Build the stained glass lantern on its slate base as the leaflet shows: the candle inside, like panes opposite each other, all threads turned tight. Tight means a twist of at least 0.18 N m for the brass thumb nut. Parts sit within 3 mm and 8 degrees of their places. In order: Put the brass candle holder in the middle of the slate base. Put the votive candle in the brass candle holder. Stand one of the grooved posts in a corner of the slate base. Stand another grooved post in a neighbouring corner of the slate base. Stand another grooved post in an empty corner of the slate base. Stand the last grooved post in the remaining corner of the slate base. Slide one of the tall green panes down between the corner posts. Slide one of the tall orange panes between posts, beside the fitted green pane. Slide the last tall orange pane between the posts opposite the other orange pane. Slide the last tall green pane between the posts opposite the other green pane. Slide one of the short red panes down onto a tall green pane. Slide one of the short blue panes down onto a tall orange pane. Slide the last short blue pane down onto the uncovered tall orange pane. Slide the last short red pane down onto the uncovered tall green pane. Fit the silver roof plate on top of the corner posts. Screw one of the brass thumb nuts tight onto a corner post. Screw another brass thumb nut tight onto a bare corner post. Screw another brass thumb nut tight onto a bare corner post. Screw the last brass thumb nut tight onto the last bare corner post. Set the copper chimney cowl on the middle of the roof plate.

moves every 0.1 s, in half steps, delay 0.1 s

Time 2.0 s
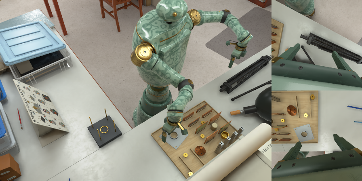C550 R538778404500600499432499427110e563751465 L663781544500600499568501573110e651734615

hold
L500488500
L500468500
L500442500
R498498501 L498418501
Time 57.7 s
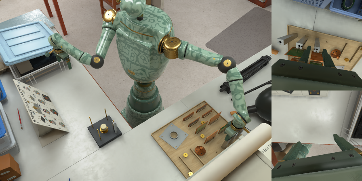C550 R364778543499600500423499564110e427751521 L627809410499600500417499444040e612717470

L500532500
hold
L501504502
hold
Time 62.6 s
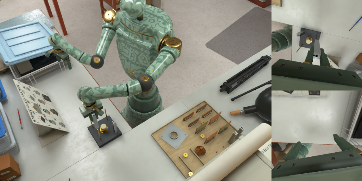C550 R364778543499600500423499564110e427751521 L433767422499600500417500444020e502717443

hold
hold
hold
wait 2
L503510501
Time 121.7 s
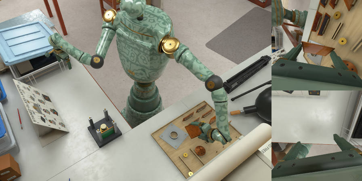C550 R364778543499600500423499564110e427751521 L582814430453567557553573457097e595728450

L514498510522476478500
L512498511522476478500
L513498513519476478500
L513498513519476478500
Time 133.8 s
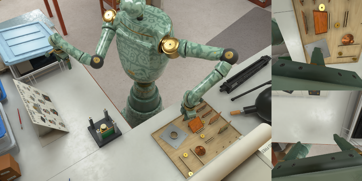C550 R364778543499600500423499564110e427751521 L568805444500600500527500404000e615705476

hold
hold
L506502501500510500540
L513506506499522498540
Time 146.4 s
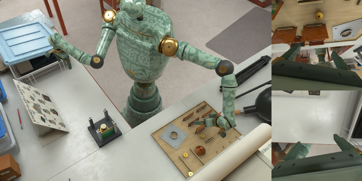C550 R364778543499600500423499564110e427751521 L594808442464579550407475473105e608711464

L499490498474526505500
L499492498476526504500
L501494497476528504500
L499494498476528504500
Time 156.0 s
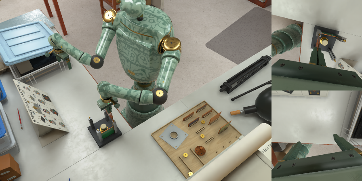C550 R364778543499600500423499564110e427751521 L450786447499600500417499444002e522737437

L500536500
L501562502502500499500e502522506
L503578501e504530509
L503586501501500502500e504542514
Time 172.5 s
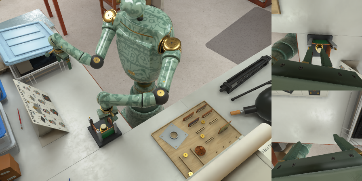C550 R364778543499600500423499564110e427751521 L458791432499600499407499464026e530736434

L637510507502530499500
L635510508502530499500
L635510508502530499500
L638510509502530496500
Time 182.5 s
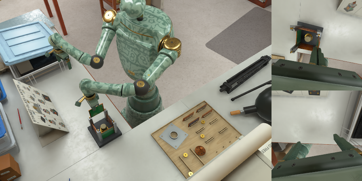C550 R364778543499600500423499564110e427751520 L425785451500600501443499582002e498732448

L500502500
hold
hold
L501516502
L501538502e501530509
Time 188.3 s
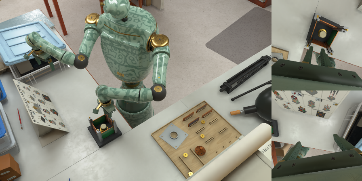C550 R344758518500600500413500549110e408731501 L454790444499600500433500574026e527734441

L626518524502504499500
L626516524502504499500
L628516523501504497500
L628518523501504497500
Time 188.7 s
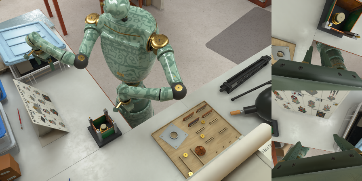C550 R344758518500600500413500549110e408731501 L481794448499600499435500576026e554734445

L626518524502506499500
L626518524
L626516524502504499500
L626516524502504499500
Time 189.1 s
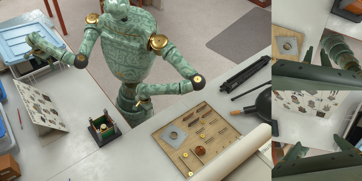C550 R344758518500600500413500549110e408731501 L509798453499600500437500578026e580728459

L624516523500504500500
L625516522499504498500
L625516522499504498500
L625516522500504500500
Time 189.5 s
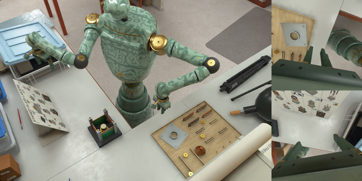C550 R344758518500600500413500549110e408731501 L536802457500600499440500580026e597714480

L624516523502504499500
L624516523502504499500
L623518522500504500500e514450572
L617522520e507466558
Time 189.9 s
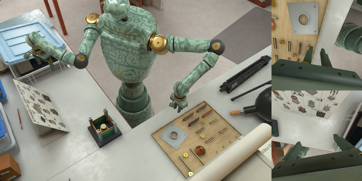C550 R344758518500600500413500549110e408731501 L562806462499600500443500582026e602701498

L590538517500502500500e503488522
L558552512e500512493
L527546504499502498500
L507532500
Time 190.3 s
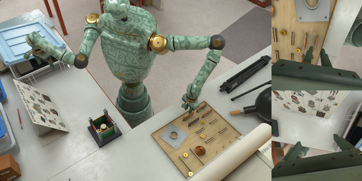C550 R344758518500600500413500549110e408732501 L576815464499600500444500583026e602702499

L500518500
L498510501
hold
L500502500
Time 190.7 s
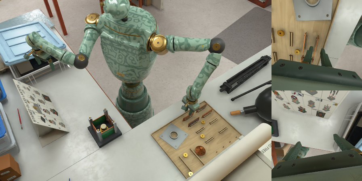C550 R344758518500600500413500549110e408732501 L576818464500600499444500583026e602704497

hold
hold
hold
L500512500
L500530500
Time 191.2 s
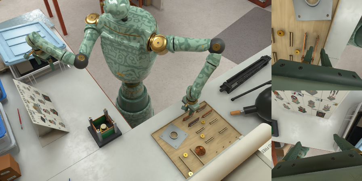C550 R344758518500600500413500549110e408732501 L576818464500600499444500583026e602704496

L500546500501498502500
L500554500
L500546500
L500532500
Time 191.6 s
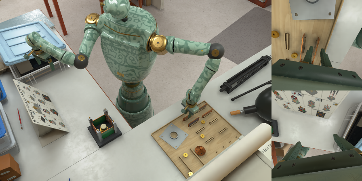C550 R344758518500600500413500549110e408732501 L576829464499600500444499583026e601711489

L500516500
hold
hold
hold
L499500503500500500474
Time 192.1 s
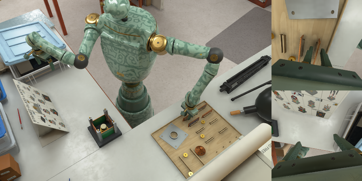C550 R344758518500600500413500549110e408732501 L576832464499600500443500582026e600712487

hold
hold
L500498500
hold
hold
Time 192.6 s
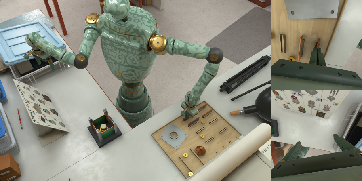C550 R344758518500600500413500549110e408732501 L576832464499600500443500582002e600712488

hold
L500482500
L497460499
L485438496
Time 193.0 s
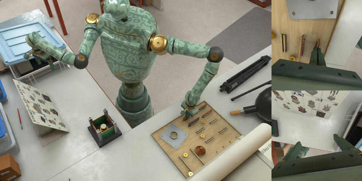C550 R344758518499600500413500549110e408732501 L576828464499600500444500583002e601710490

L464426490e509472539
L427434481e502490511
L395450472e492518474
L379462466
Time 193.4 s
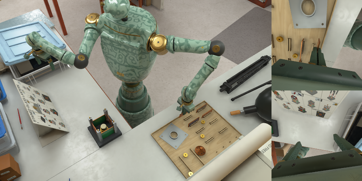C550 R344757518499600500413500549110e408732501 L562814460499600500443500582002e601707492

L374466462
L373468465500500500500
L374468466
L374468466
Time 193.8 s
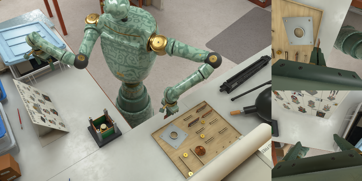C550 R344757518499600500413500549110e408732501 L535807453499600500443500582002e595718476

L375468463
L376468465e417542411
L376468465
L376468465
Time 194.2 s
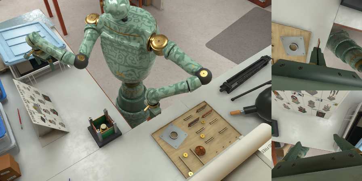C550 R344757518499600500413500549110e408731501 L508800445499600500443499582002e577728457

L377468467
L376466465
L376468465
L377468467
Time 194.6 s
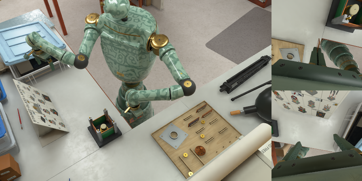C550 R344758518499600500413500549110e408732501 L481793438500600501443499582002e553731444

L377466467
L376466465
L379470466
L391476470
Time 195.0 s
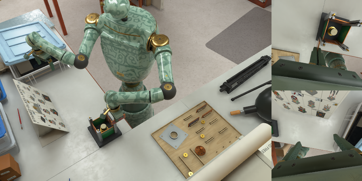C550 R344758518499600500413500549110e408732501 L454786431500600501443499582002e526728439

L411488475
L448506484
L483522492498498501500
L501522497
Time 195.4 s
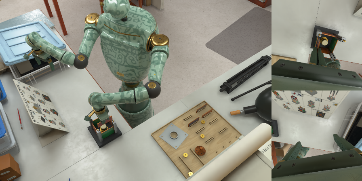C550 R344758518500600500413500549110e408732501 L441787427500600501443499582002e512728441

L502514499498500501500
hold
L501502502
hold
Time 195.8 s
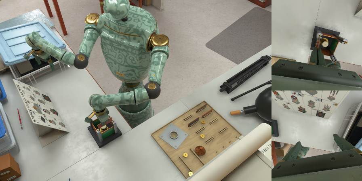C550 R344758518500600500413500549110e408732501 L441789427499600500443499582002e513729441

hold
hold
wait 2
L501510502
L501522504
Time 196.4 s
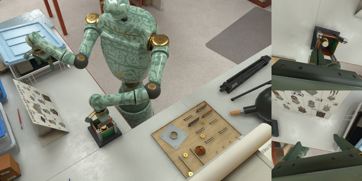C550 R344758518500600500413500549110e408732501 L441789427499600500443499582002e513730441

L501526504
L499522503
L500518500500502500500
L501514502
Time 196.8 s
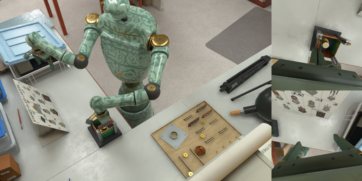C550 R344758518500600500413500549110e408732501 L441795428499600500443499582002e512733442

L501508502
hold
hold
L500494500
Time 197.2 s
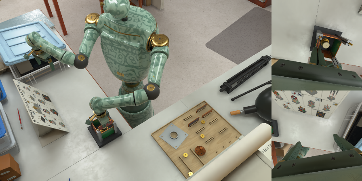C550 R344758518500600500413500549110e408732501 L441795428500600501444499583002e512733442

L500484500
L502478499
L501482502
L501488502502500499500
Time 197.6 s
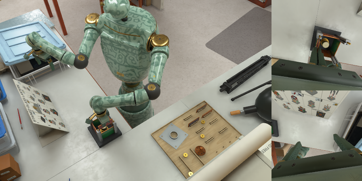C550 R344758518500600500413500549110e408732501 L441792428499600500443499582002e513731441

L500492500
L500494500
hold
hold
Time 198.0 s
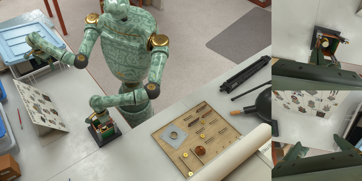C550 R344758518500600500413500549110e408732501 L441791428500600501443499582002e512730441

hold
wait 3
L499510503
L499520503
L500524500
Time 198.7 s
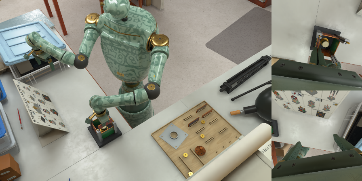C550 R344758518500600500413500549110e408732501 L441793428500600501443499582002e512732442

L500520500
hold
hold
L500500500
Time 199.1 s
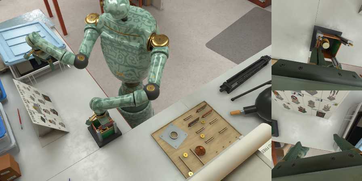C550 R344758518500600500413500549110e408732501 L441796428500600501443499582002e512733442

hold
L501502502
L501514502
L500528500
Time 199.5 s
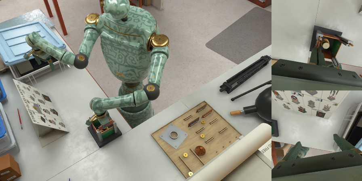C550 R344758518500600500413500549110e408732501 L441797428500600501443499582002e512734442

L500534500498500501500
L501534502
L501526502
L501516502
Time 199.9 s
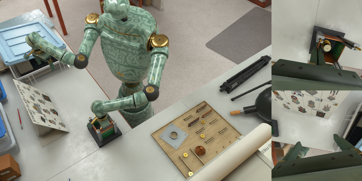C550 R344758518500600500413500549110e408732501 L441804428499600501443499582002e511738443

hold
L500502500
hold
hold
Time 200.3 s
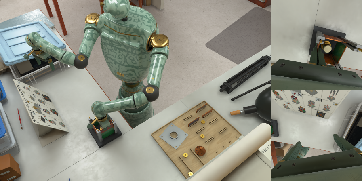C550 R344758518500600500413500549110e408732501 L441805428499600500443499582002e511738444

L501500502500500500524
hold
hold
hold
hold
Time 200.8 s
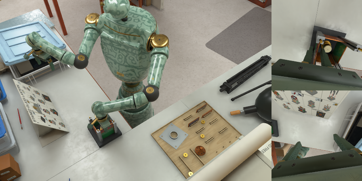C550 R344758518500600500413500549110e408732501 L441806428499600500443499582026e511739444

hold
L500482500
L500462500
L506444501
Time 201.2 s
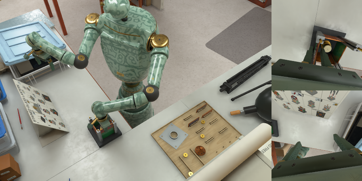C550 R344758518500600500413500549110e408732501 L441803428499600500443499582026e512736443

L517438503
L554448509
L594464519
L621486523
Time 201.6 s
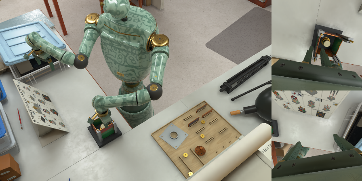C550 R344758518500600500413500549110e408732501 L449792429499600500443500582026e524730440

L631502523
L632510525
L633512527
L633512527
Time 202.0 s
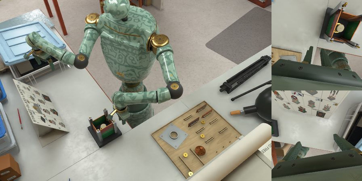C550 R344758518500600500413500549110e408731501 L476792434498600499443500582026e552729444

L633512527
L633512527
L633512527
L632510525
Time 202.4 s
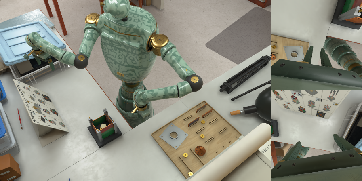C550 R344758518500600500413500549110e408731501 L504794439499600499443500582026e577725457

L633510527
L633510527
L630512526
L629510524
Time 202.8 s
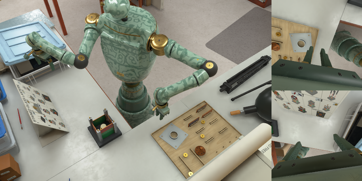C550 R344758518500600500413500549110e408731501 L533797444499600499444500583026e596716478

L629510524
L631510523e531460593
L631512523
L626522524
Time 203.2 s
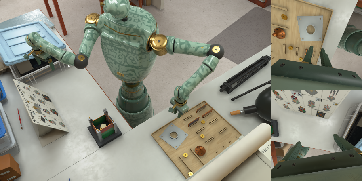C550 R344758518500600500413500549110e408732501 L561799449499600500444500583026e603707498

L616538523
L583560517
L549570508
L521560503e500526478
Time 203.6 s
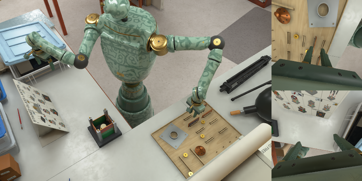C550 R344757518500600500413500549110e408732501 L582810452499600500444500583026e604706501

L506540501
L501522502
L499510503
L498504501
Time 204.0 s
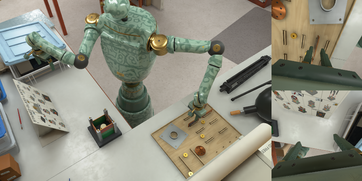C550 R344758518500600500413500549110e408732501 L584818453499600500443500583026e603709498

hold
L500500500
hold
hold
L502514499
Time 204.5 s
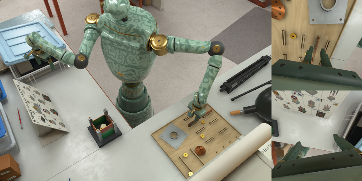C550 R344758518500600500413500549110e408732501 L584818453499600500443500582026e603709498

L502530499
L502546499
L502554499
L502546499
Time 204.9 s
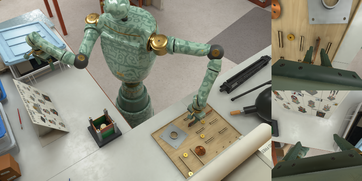C550 R344758518500600500413500549110e408732501 L584827452499600500443500582026e602713491

L500532500
L501516502
hold
hold
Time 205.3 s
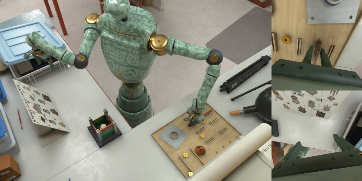C550 R344758518500600500413500549110e408732501 L584832452499600500443500582026e600716487

hold
L500498500500502500474
hold
hold
L500500500
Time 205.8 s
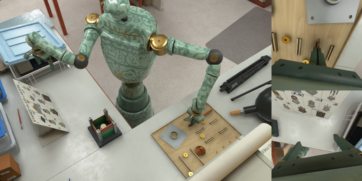C550 R344758518500600500413500549110e408732501 L584832452499600500444500583002e600715488

hold
hold
hold
hold
